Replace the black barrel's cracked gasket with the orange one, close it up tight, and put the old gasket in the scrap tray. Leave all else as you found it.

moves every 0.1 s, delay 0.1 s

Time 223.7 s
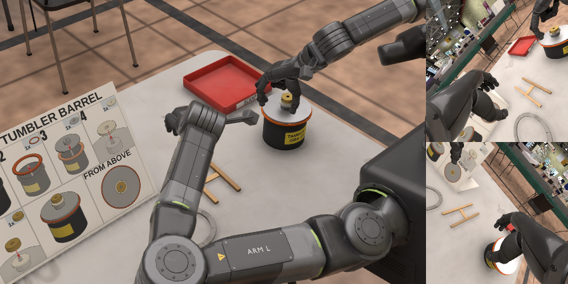C542 R538715527499600500408499539060t514509625i524584625m506584625r490540566l478539559e631659555 L486710483493598518530520407060t515491625i521416626m504416625r488415622l473413609e487682372

R497500493499489500500 L471494454498489500500
R500500497499495501500 L471493454498489500500
L471494454498489500500
L471494453498489500500
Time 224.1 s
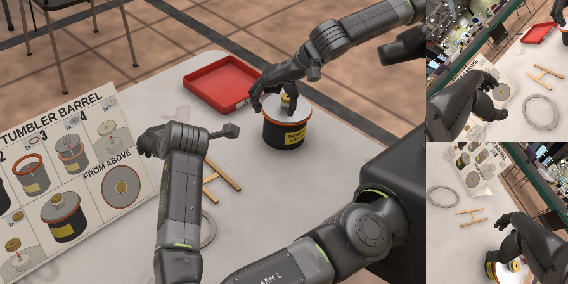C542 R537715525499600499403499525060t514509625i524584625m506584625r490540566l478539559e632661556 L473708464491598515544518412060t515491625i521416626m504416625r488415622l473413609e494690359

L472494454498489500500
L471493453497489500500
L472494455497489500500e513515487
Re499496498 L473494457498490500500e512515490
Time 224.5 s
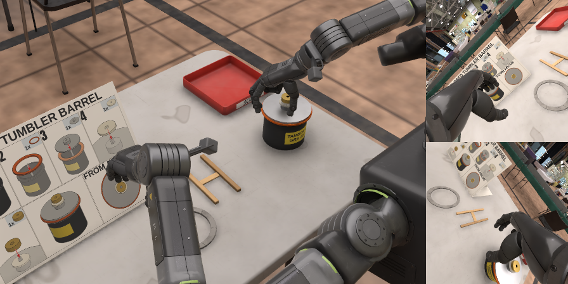C542 R537715525499600499403499525060t514509625i524584625m506584625r490540566l478539559e632661556 L461706445489599511556515419060t515491625i521416626m504416625r488415622l473413609e501696352

L478495464499492500500
L484494474499494500500
L492499484498496500500
L497498494
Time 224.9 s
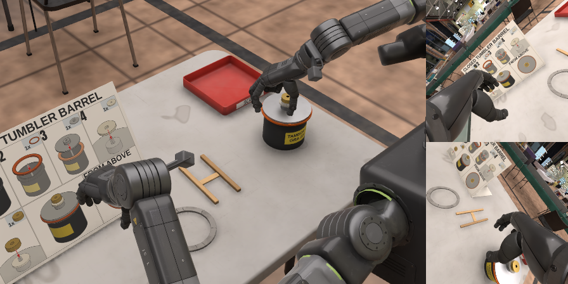C542 R537715525499600499403499525060t514509625i524584625m506584625r490540566l478539559e632660556 L453705432489599508565514425060t515491625i521416626m504416625r488415622l473413609e504699349

hold
R501499500
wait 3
R502498500 L502498501
R503497499 L503498502
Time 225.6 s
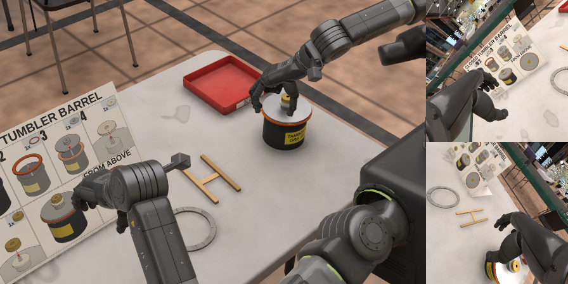C542 R537715525499600499403499525060t514509625i524584625m506584625r490540566l478539559e632660556 L452705431488599508565514425060t515491625i521416626m504416625r488415622l473413609e504699349

hold
hold
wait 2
Rt501497500i499504501m500494498
Rt500490501i496511501m499475487
